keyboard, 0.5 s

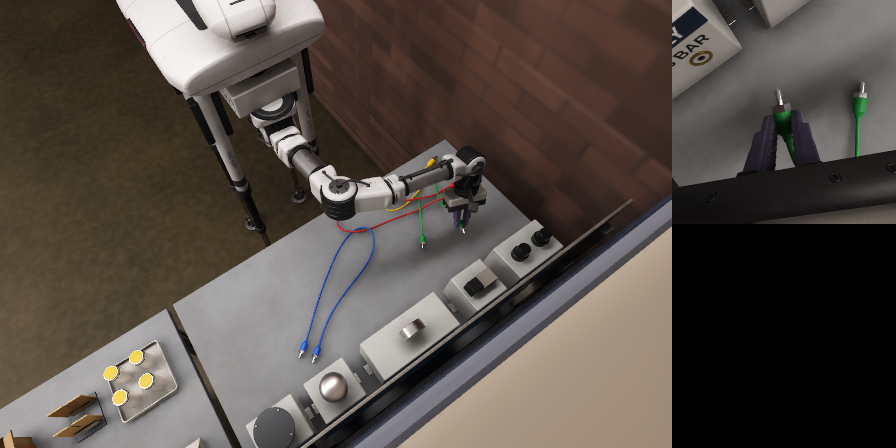R 331 1083 558, 7 94 -32, -97 -1 -24, 17. Base. Camera 1177, -4 89 46, 100 5 0

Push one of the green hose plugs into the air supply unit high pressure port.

> d68 f27 s11 q17 x17
